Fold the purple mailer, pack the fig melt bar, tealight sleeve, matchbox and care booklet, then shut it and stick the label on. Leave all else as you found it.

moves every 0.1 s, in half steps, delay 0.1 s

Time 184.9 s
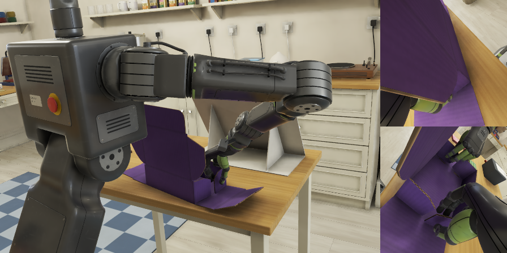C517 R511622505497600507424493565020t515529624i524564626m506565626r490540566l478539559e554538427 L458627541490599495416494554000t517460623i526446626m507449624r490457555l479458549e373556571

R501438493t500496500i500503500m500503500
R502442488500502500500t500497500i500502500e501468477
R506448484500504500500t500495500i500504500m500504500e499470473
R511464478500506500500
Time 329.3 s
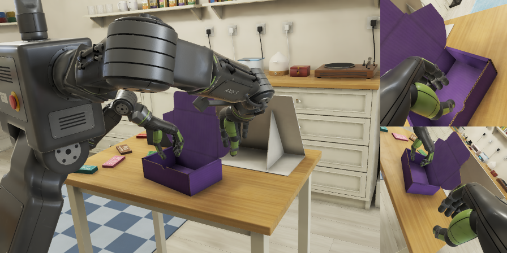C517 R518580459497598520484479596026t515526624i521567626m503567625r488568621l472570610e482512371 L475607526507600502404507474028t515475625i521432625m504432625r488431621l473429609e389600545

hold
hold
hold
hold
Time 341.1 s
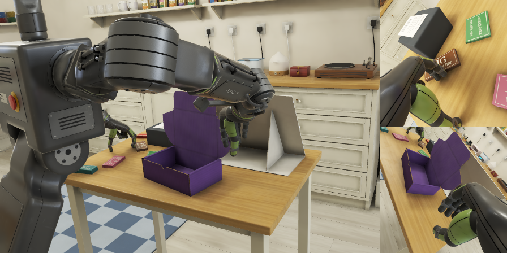C517 R518580458497598520483479596026t515526624i521567626m503567625r488568621l472570610e483512371 L418629618502600500408502460078t516504623i524411625m506410625r490460566l479461559e330570573

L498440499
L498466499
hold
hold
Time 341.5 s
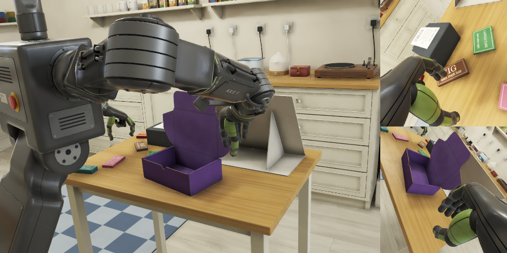C517 R518580458497598520483479596026t515526624i521567626m503567625r488568621l472570610e483512371 L417617618501600500408501460071t515496624i524411625m506410625r490460566l479461559e327564575

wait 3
L500500500
hold
hold
L523498498504504501500t500498500i500501500m500502500
L545498496506510502500m500501500
L563498493509516502500t500493500i500503500m500502500
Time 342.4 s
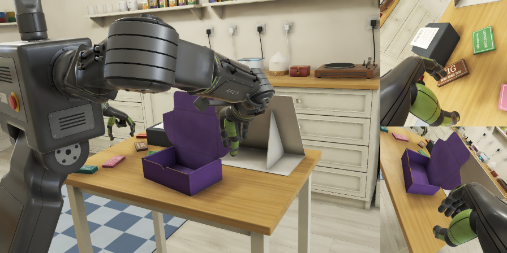C517 R518580458497598520483479596026t515526624i521567626m503567625r488568621l472570610e483512371 L419617618501600501408502461070t515496624i524411625m506411625r490460566l479461559e329565576

L572498492509518502500t499496500i500504500m500504500
L567498491509518502500t500495500i500503500m500503500
L553498493506514502500t500500501m500502500
L529498493504508501500t500501500
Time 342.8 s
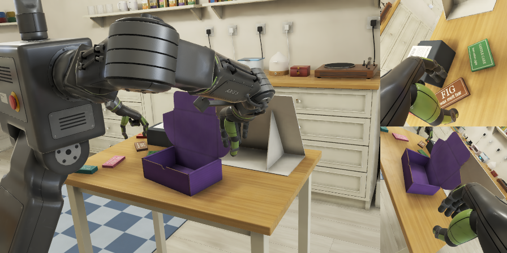C517 R518580458497598520483479596026t515526624i521567626m503567625r488568621l472570610e483512371 L434617617500600507404502473061t515491624i524415625m506414625r490460566l479461559e341572579

L507498498
hold
hold
hold
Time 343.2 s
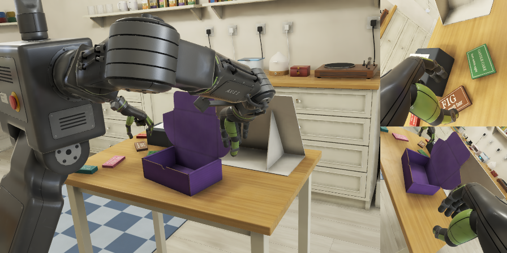C517 R518580458497598520483479596026t515526624i521567626m503567625r488568621l472570610e483512371 L438617616499600509403501476062t515491624i524415625m506415625r490460566l479461559e345573579

hold
hold
L497498500
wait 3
L499522502500498500500
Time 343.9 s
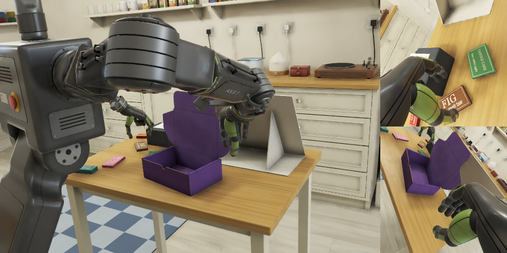C517 R518580458497598520483479596026t515526624i521567626m503567625r488568621l472570610e483512371 L437617616499600509403502476062t515492624i524415625m506415625r490460566l479461559e345573579

L497546503500496500500
L497552503498496499500
L499544504
L499538504
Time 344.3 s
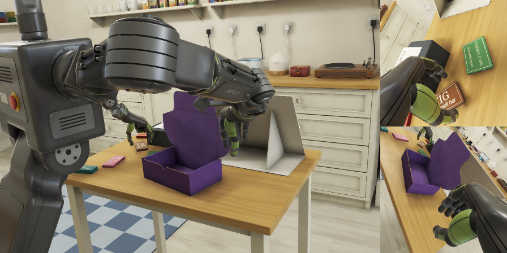C517 R518580458497598520483479596026t515526624i521567626m503567625r488568621l472570610e483512371 L437626617500600508403502474062t515492624i524415625m506415625r490460566l479461559e345576577

L499534502
L500520500
hold
Lt500493500i500505500m500505500
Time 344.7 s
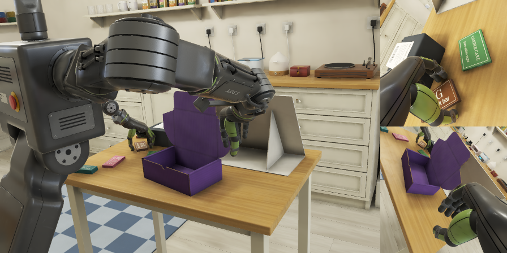C517 R518580458497598520483479596026t515526624i521567626m503567625r488568621l472570610e483512371 L438632617500600509403502474063t515492624i524415625m506415625r490460566l479461559e347578576

L497504500500500500500
Li500505500m500505500
Li500505500m500505500
Li500505500m500505500
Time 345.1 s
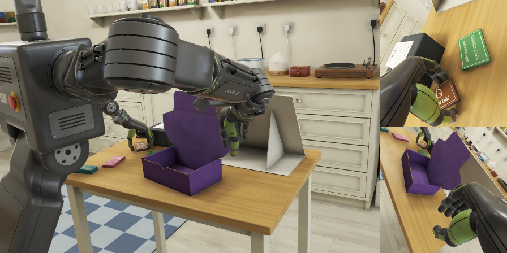C517 R518580458497598520483479596026t515526624i521567626m503567625r488568621l472570610e483512371 L437632617499600509404501474056t515491624i524420625m506420625r490460566l479461559e347578576

Lt500499500i500505500m500505500
Li500505500m500505500
Li500505500m500505500
Li500505500m500505500
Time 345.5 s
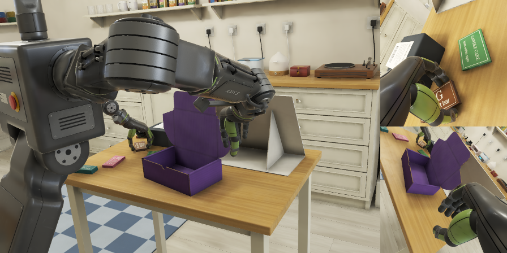C517 R518580458497598520483479596026t515526624i521567626m503567625r488568621l472570610e483512371 L438632617499600509403502474049t515491624i524426625m506426625r490460566l479461559e347578576

Li500505500m500505500
Li500505500m501500500
Li500505500m500499500
Li500506500
Lt500496501i500502500m500501500
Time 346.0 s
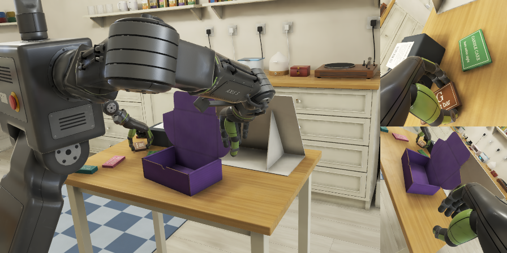C517 R518580458497598520483479596026t515526624i521567626m503567625r488568621l472570610e483512371 L438631617500600509404502474047t515491624i524430626m506429626r490460566l479461559e347578576

Lt500491500i499504499m500504499
Lt501486499i499506498m500506498r500500497l500500497
Lt501484499i499507498m500507498l501500497
Li499507498m500506498r500500497
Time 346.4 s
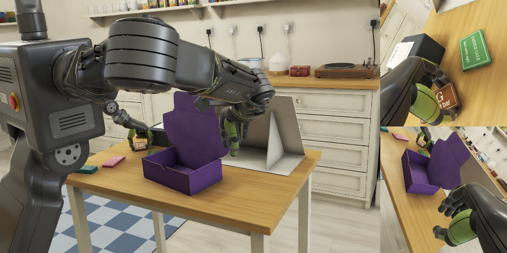C517 R518580458497598520483479596026t515526624i521567626m503567625r488568621l472570610e483512371 L438631617500600509404502474044t514490624i524431626m506430625r490460565l479461559e347578576

Lt502484498i499508498m500507498r500500497l501499498
Ll501500498
Lr500500497l500500498
Lr500500497l500500498
hold
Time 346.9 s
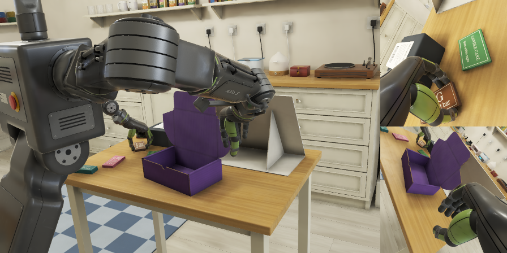C517 R518580458497598520483479596026t515526624i521567626m503567625r488568621l472570610e483512371 L438632617499600509403502474044t515490624i524432625m507431625r490460560l479460554e347578576

L497498500r500499498l500499498
L497488500
L498470496
L499454492t501484499r500499499l500499499
L496452473503506503500
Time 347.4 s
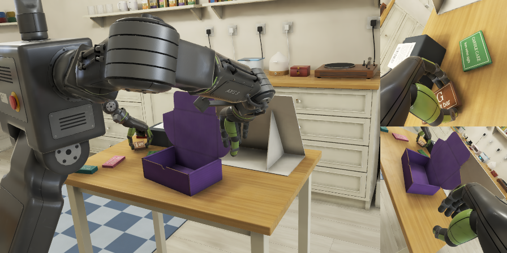C517 R518580459497598520483479596026t515526624i521567626m503567625r488568621l472570610e483512371 L437629617499600509403502474043t515489624i524432625m507431625r490459558l479459552e346577576

L493462447506516505500
L492474423506524508500r499499499
L495478407507530511500
L499476402505532509500
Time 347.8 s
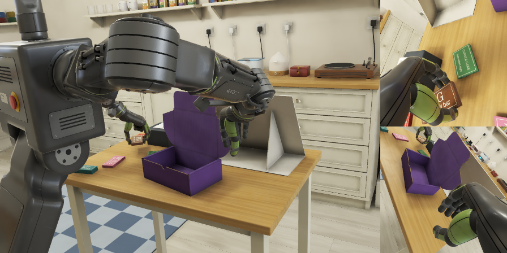C517 R518580458497598520483479596026t515526624i521567626m503567625r488568621l472570610e483512371 L436621607497599512401499484043t515489624i524432625m507431625r490458557l478458551e342574577

L503474400504532508500
L509472406499532507500
L516468406496534505500
L525466408493534502500
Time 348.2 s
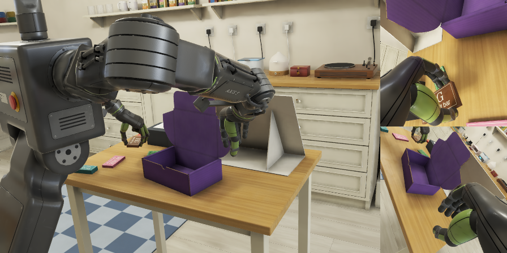C517 R518580458497598520483479596026t515526624i521567626m503567625r488568621l472570610e483512371 L437615585494598516401493508043t515489624i524432625m507431625r490458556l478458551e342573578

L533464411492532501500
L540468416490532499500
L544472420490534497500
L550478422491534495500
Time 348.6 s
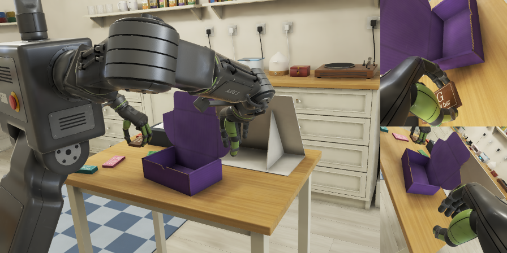C517 R518580458497598520483479596026t515526624i521567626m503567625r488568621l472570610e483512371 L444608566497599512406493533043t515489624i524432625m507431625r490458556l478458551e352577579

L553484424491532495500
L557494425494534495500
L559504430497534495500e579526478
L554510436498530493500
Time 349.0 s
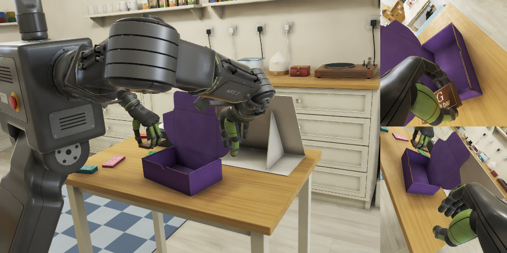C517 R518580458497598520483479596026t515526624i521567626m503567625r488568621l472570610e483512371 L457605548503600506418499557043t515489624i524432625m507431625r490458556l478458551e368581578

L545512446500526494500
L530510465501518496500
L512502486500508497500
L500498497
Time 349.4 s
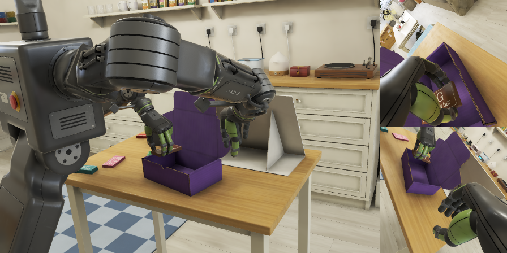C517 R519580458497598520483479596026t515526624i521567626m503567625r488568621l472570610e483512371 L467608537507600505430501571043t515489624i524432625m507431625r490458556l478458551e381585574

hold
hold
L500520503
L503540505500498500500
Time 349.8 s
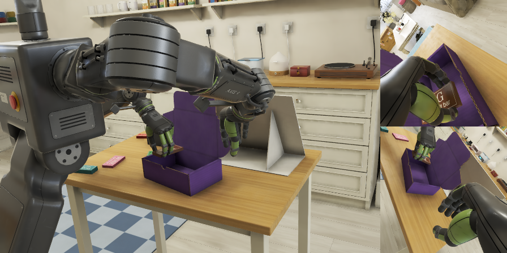C517 R518580458497598520483479596026t515526624i521567626m503567625r488568621l472570610e483512371 L468609537508600505431502572043t515489624i524432625m507431625r490458556l478458551e381585573

L505552507
L505556507
L505556504
L503554503
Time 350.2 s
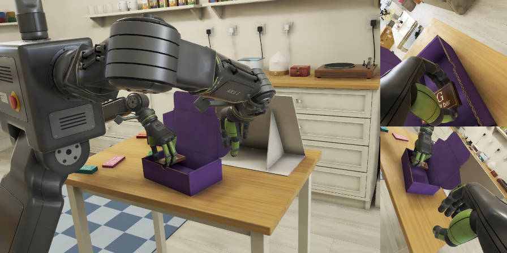C517 R519580458497598520483479596026t515526624i521567626m503567625r488568621l472570610e483512371 L469621538507600505430502571043t515489624i524432625m507431625r490458556l478458551e379588570

L500542503
L499530502m499506499r500499499
L500520500
L500516500t500488499i500505499m500504499
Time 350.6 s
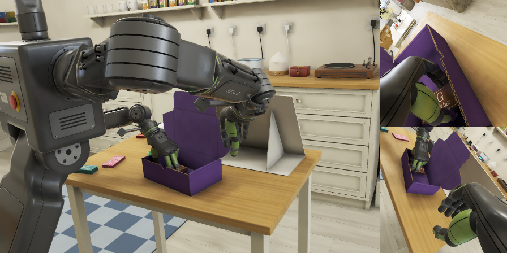C517 R519580458497598520483479596026t515526624i521567626m503567625r488568621l472570610e483512371 L469629538507600505430502571043t515489624i524432625m506430625r490458556l478458551e378589569

L497508500t500496500i500502500m500502499r500501500
Lt500501500i500499500m501499500
Lt500503500i500497500m500497500
Lt500505500i500494500m500495500
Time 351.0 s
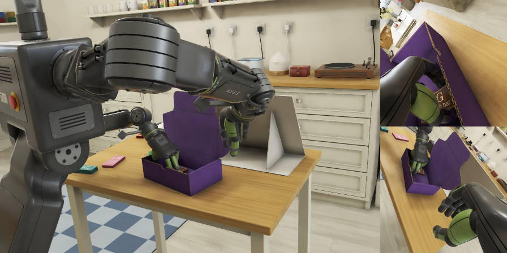C517 R518580458497598520483479596026t515526624i521567626m503567625r488568621l472570610e483512371 L470631538508600505430502571046t515491624i524431625m507430625r490458556l478458551e378590568

Lt500508500i500482500m500486500r500502503l500501504
Li500481500r500501506l500501503
Lt501507500i499483499m500492500r500501505l501503504
Lt501505500i500492499l501501504
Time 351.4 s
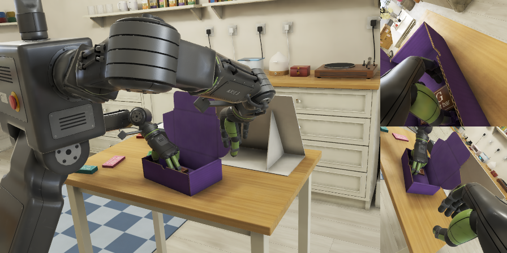C517 R518580458497598520483479596026t515526624i521567626m503567625r488568621l472570610e483512371 L470631538508600505430502571065t514495624i524414625m507416626r490460560l478460554e378590568

Li500502500r500500502l501501504
L497498503i500506501r500500502
L496480502r500500502l500500502
L493458499t501500500i500503500r500500502
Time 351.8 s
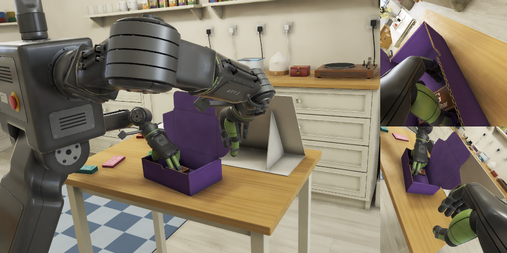C517 R518580458497598520483479596026t515526624i521567626m503567625r488568621l472570610e483512371 L470630538507600505430501571070t515499624i523414625m507416626r490460563l479461558e378590568

L493434496t500494500r500500502
L491420495t500492500
L493418496t499493500r500500501
L491428498
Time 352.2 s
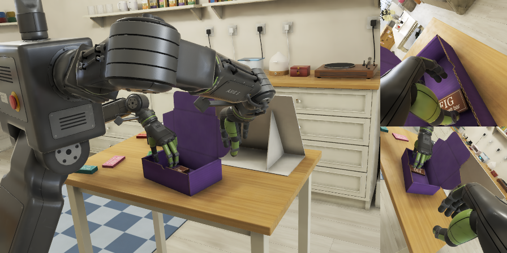C517 R519580458497598520483479596026t515526624i521567626m503567625r488568621l472570610e483512371 L469616537508600505430502571063t515493624i523416625m507416626r490460566l478461559e379587571

L493454499
Lt500499500
hold
hold
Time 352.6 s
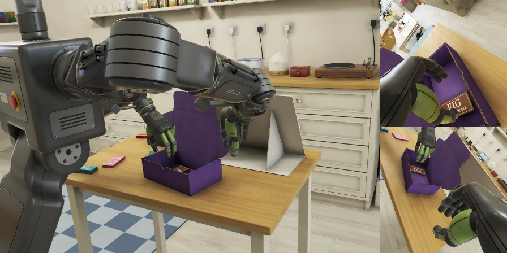C517 R519580458497598520483479596026t515526624i521567626m503567625r488568621l472570610e483512371 L468608537508600505430502571061t515491624i523416625m507416626r490460566l479461559e381584574

L471502510500510500500
L442504522500522503500
L423506532500530503500
L412508536500534503500e429480522
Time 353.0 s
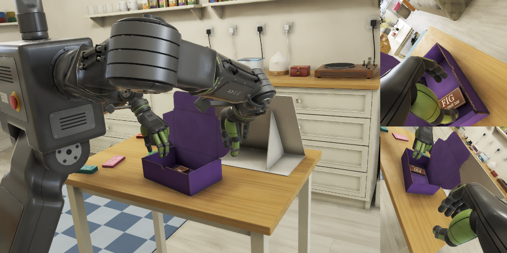C517 R519580458497598520483479596026t515526624i521567626m503567625r488568621l472570610e483512371 L460609540507600504438501578060t515491624i523416625m507416626r490460566l479461559e376583576

L408508538500534503500
L409508536499534504500t500501500i500499500
L409508536499536504500
L409510536499536504500
